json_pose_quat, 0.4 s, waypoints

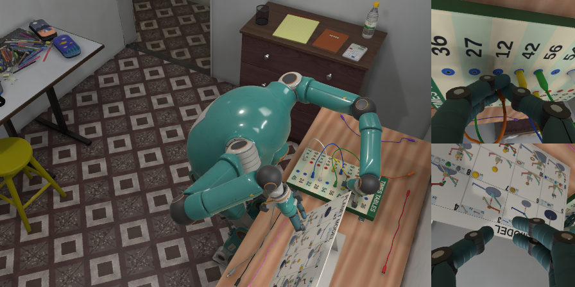R 368 -396 1079, 46 21 -87, -49 87 -5, 22, tips 0 -20 145, 12 19 146, -12 19 146. L 465 27 827, -22 52 -83, -98 -14 17, 0, tips 0 6 143, 12 0 145, -12 -12 147. Base. Camera 488 -1174 2193, -33 61 -72, 88 48 0
{"right": {"position": [0.368, -0.396, 1.079], "rotation": [0.256, -0.250, 0.933, 0.043], "gripper": 0.022, "thumb": [0.000, -0.020, 0.145], "index": [0.012, 0.019, 0.146], "middle": [-0.012, 0.019, 0.146]}, "left": {"position": [0.465, 0.027, 0.827], "rotation": [0.123, -0.704, 0.645, 0.269], "gripper": 0.000, "thumb": [0.000, 0.006, 0.143], "index": [0.012, 0.000, 0.145], "middle": [-0.012, -0.012, 0.147]}, "base": [0.000, 0.000, 0.000]}

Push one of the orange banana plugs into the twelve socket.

{"right": {"gripper": 0.021, "thumb": [0.000, -0.019, 0.146], "middle": [-0.012, 0.020, 0.147]}, "left": {"position": [0.465, 0.027, 0.825], "rotation": [0.123, -0.704, 0.646, 0.268], "thumb": [0.000, -0.001, 0.140], "index": [0.012, 0.005, 0.143], "middle": [-0.012, -0.002, 0.143]}}
